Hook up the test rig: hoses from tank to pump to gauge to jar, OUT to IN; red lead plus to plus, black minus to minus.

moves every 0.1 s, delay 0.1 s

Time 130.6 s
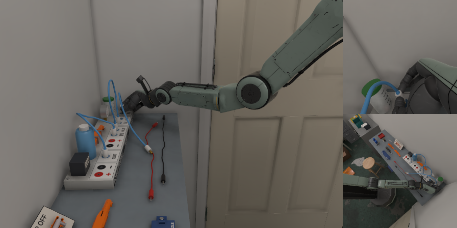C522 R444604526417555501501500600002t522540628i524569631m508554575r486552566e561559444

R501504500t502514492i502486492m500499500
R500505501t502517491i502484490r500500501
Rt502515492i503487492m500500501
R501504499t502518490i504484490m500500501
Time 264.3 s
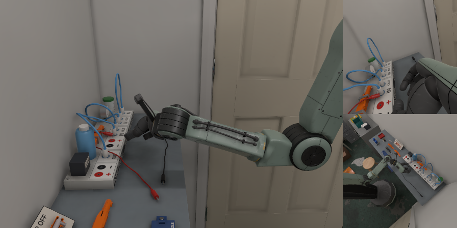C522 R467597452424558529535499594012t522535628i523578631m508553589r487549580e587586407

R509502487503482497500t500501500i500499500
R508503487502482497500
R506503488502483498500
R504503490503484498500
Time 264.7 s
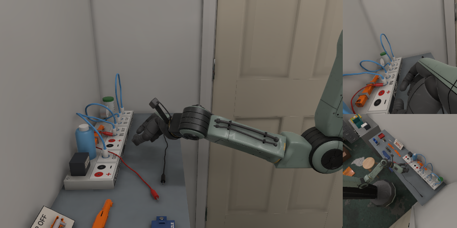C522 R470598446421561511510494599010t522536628i523577631m508553589r487549580e600588408

R504503490503485498500
R504503490502486498500
R505503490502486498500
R504503490502486498500
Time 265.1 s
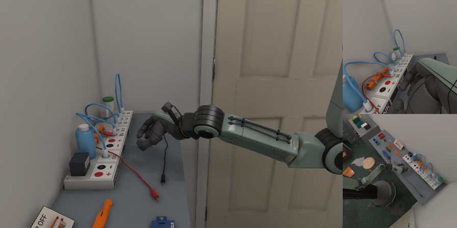C522 R472600440423563496487490599010t522536628i523577631m508553589r487549580e608589408

R504503490502486497500
R504503490502486497500
R503503490502486498500
R503502490502485498500
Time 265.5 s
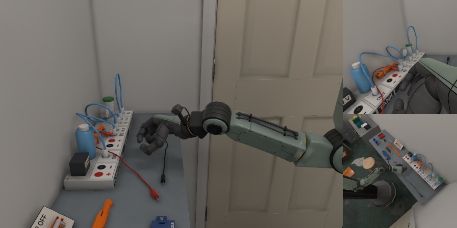C522 R474601435428567482465488593010t522536628i523577631m508553589r487549580e612589407

R504502490502486498500
R503502494502491499500
hold
R500500500
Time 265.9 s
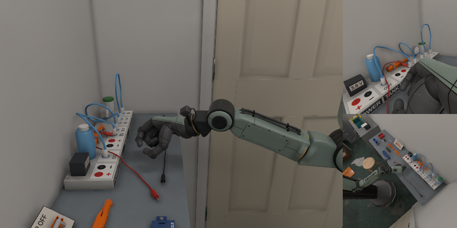C522 R475602431433569472450486586010t522536628i523577631m508553589r487549580e614589407

hold
R500500499
R501501496501495499500
R502502492502489498500
R503502490502486497500
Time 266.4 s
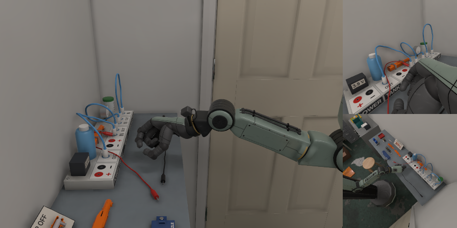C522 R476603430436570469445486583010t522536628i523577631m508553589r487549580e614589407

R503502489502485497500
R503502489502485498500
R503503490502486498500
R503503489502486498500
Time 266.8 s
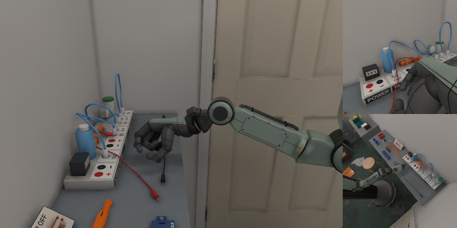C522 R478604425447574459428486568010t522536628i523577631m508553589r487549580e612589407

R503503489502485497500
R502502489502485497500
R502502489502486498500
R503503489502486498500
